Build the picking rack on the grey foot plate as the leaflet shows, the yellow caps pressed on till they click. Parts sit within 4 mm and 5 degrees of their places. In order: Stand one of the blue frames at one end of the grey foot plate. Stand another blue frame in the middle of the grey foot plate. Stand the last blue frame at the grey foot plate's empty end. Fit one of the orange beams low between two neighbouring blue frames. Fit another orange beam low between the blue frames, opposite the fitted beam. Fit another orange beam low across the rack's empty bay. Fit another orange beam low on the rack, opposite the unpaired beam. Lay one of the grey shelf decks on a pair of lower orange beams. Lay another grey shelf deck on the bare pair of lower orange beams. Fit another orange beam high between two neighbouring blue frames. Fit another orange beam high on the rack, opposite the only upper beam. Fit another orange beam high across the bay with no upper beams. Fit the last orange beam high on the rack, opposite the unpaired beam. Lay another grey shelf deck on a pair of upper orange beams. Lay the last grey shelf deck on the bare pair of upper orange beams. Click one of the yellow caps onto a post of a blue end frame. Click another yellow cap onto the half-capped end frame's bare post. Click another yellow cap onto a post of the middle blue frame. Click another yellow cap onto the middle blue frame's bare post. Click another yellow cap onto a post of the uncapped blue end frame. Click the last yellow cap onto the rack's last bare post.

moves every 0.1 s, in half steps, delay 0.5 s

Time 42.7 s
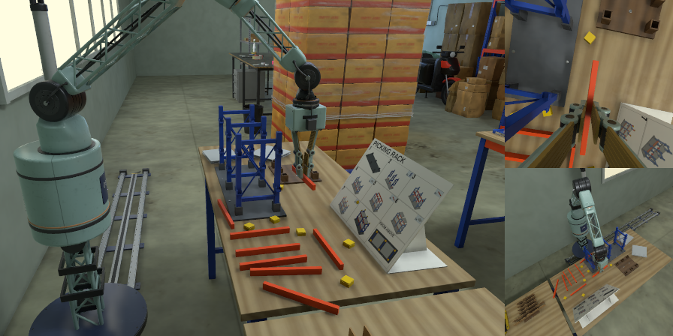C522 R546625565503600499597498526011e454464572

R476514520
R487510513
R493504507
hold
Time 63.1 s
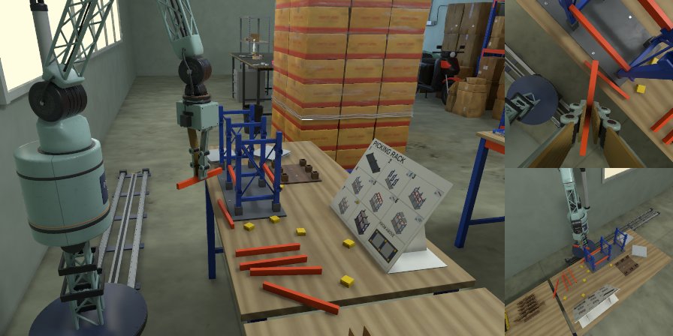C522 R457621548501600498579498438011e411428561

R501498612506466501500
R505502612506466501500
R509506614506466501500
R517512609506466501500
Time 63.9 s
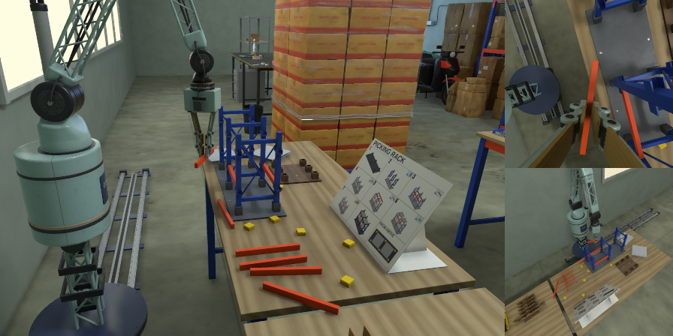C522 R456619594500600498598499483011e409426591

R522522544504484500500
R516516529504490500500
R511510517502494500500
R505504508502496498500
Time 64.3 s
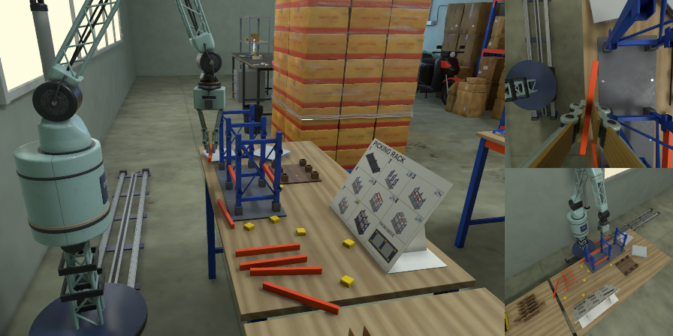C522 R460622615499600498600501507011e413430604

hold
hold
hold
R508502503
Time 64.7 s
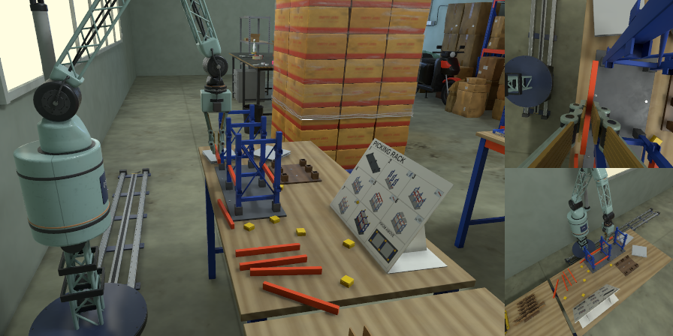C522 R464627625499600499598501519011e418435610

R518502504
R525500506
R527500506
R525502506
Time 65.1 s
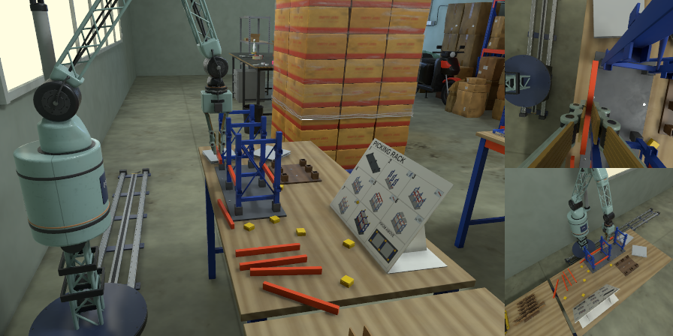C522 R465627626500600500598500521011e419435611

R523506506
R512512503
R504518500
R500518500
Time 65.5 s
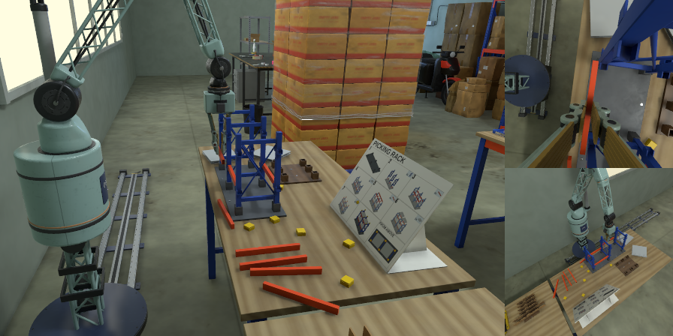C522 R468628627500600500598500521011e420436611

R500514500
R500508500
hold
hold
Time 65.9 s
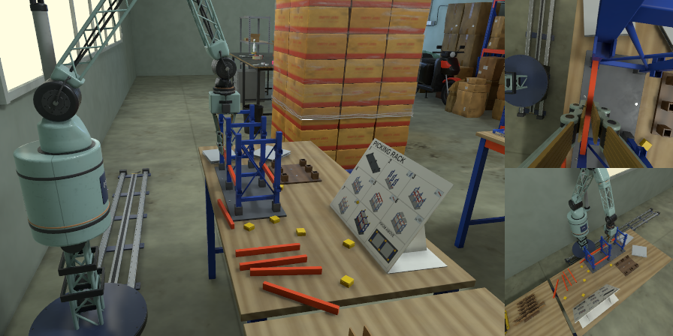C522 R472629628500600500598501521011e423438612

hold
R500504500500500500513
hold
hold
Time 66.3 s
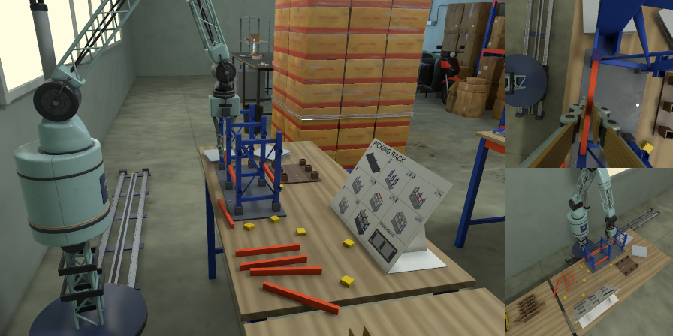C522 R472632628500600500598500521011e425440612

hold
hold
hold
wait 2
R500486500
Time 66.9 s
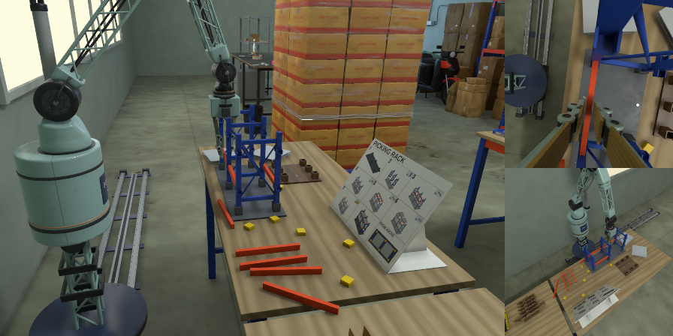C522 R472632628500600500598500521024e425440613

R498470498
R487456489500504500500
R474456478500510500500
R454462456500518500500
R440470435500524502500
R443478416500530502500
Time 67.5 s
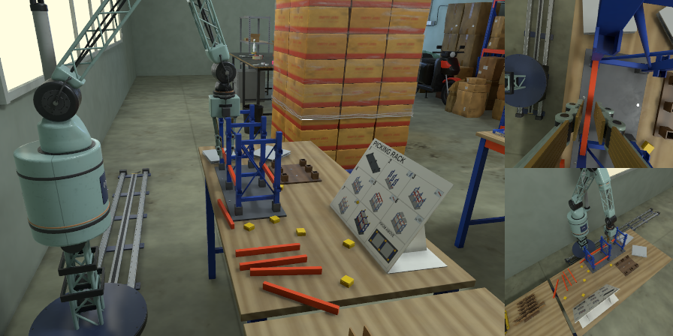C522 R472631628500600500598500521024e425440612

R454486406500532502500
R471492396498532502500
R489494393496532502500
R503498391496530504500
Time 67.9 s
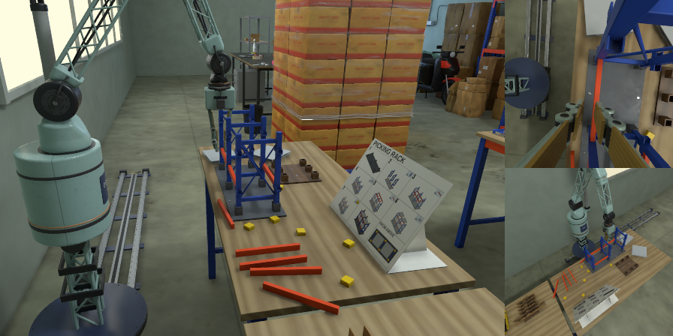C522 R467623623501600500599499514024e416432607

R513498391496528502500
R519500390496528502500
R523502392496528502500
R525504392494528500500
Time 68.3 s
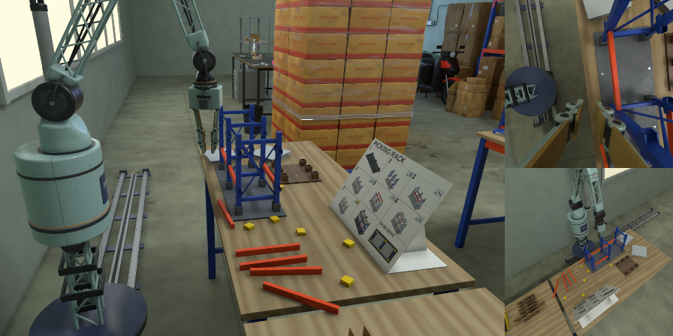C522 R457619604502600502600499492024e409426594

R527506391494528500500
R529506393494526500500
R533508393494526500500
R533512395494526500500
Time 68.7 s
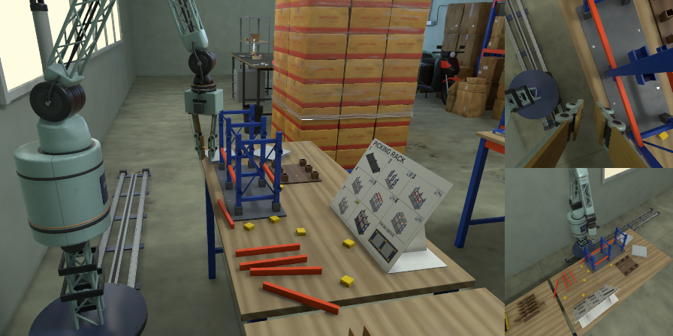C522 R459618581500600502595500470024e410426579

R537514395494528499500
R544520396494528499500
R544524400496526500500
R550532405496526500500
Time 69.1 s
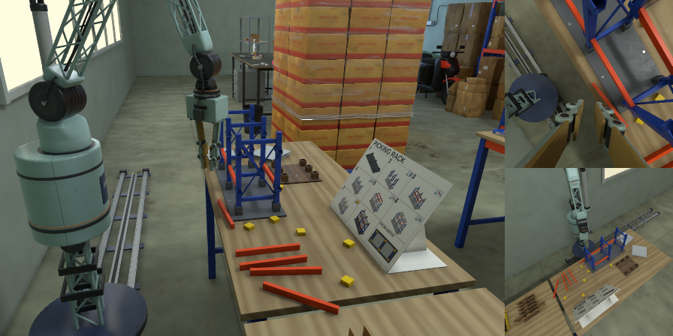C522 R464619558500600502587501452024e413429566

R555538409494528499500
R561542417494528499500
R566546422496530498500
R570550426496530496500
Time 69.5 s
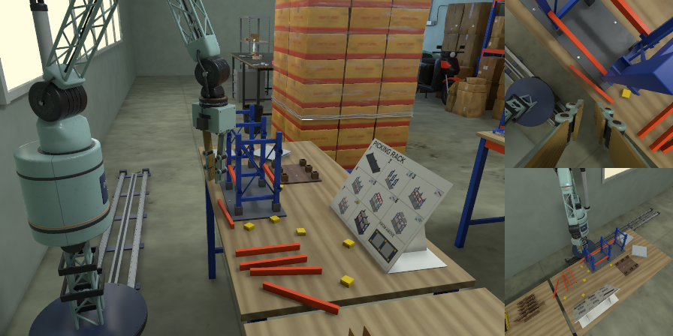C522 R472622536500600502576501435024e417434552

R572550430496530496500
R575548436496530496500
R577546439496528496500
R570542448496526496500
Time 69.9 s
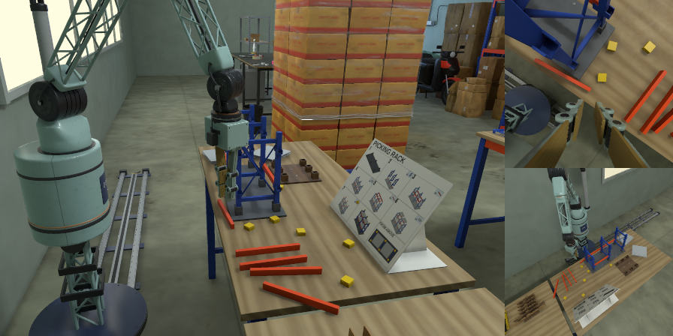C522 R483629518499600502561502421024e427444540

R562534453496524496500
R549528464496518496500
R540520471496514496500
R527514482496510496500
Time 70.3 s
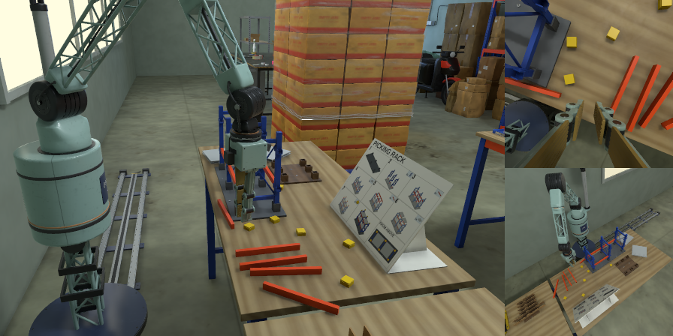C522 R497639503499600502542503409024e437457530

R517510489498506496500
hold
hold
hold
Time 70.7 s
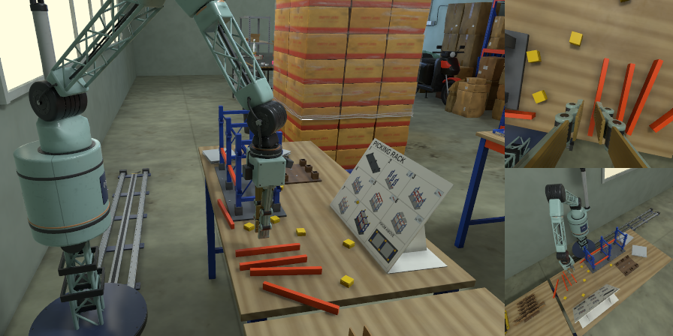C522 R510646493498600502526502403024e445469524

hold
hold
R502512500
R502526500
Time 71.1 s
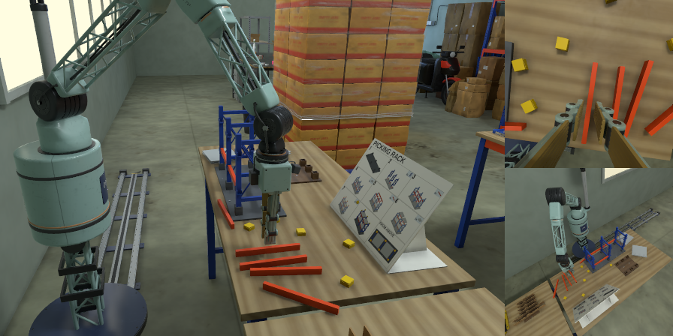C522 R514648490499600501521501402024e447472523

R502536500
R500534500
R500526500
R500516500
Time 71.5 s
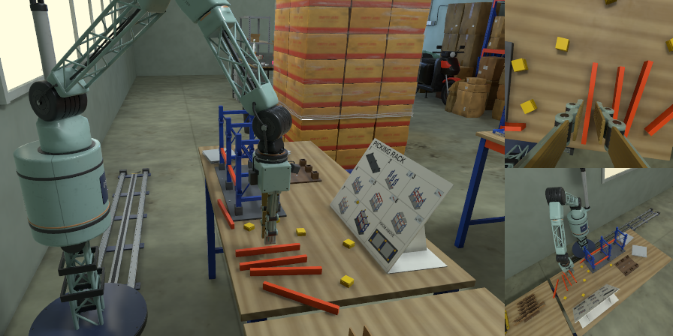C522 R514648490500600500521500402024e447472523

R498506500
hold
hold
R502500500500500500476
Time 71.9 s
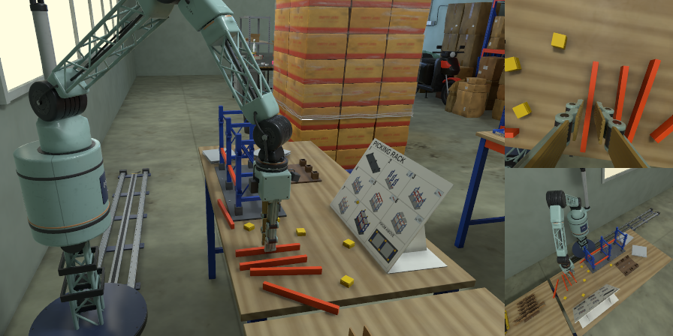C522 R514655490500600500521500402024e450476522

hold
R500500500
hold
hold
